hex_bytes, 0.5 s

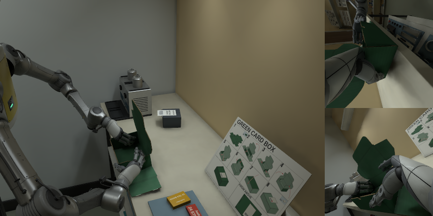R -169 744 1024, -30 8 95, 86 -41 30, 104, tips 9 -9 133, 25 111 135, 6 111 135, -11 111 131. L -175 791 1243, 76 58 29, -36 -1 93, 11, tips 17 -41 134, 24 -71 134, 7 -66 136, -12 -68 131. Base. Camera 1651, 0 43 90, 100 1 0

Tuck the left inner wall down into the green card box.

80080080080080080001680080080080080080080080080080080080083F7F7831800800800FFF80B7E17F58008068008018097F0800800800800800800
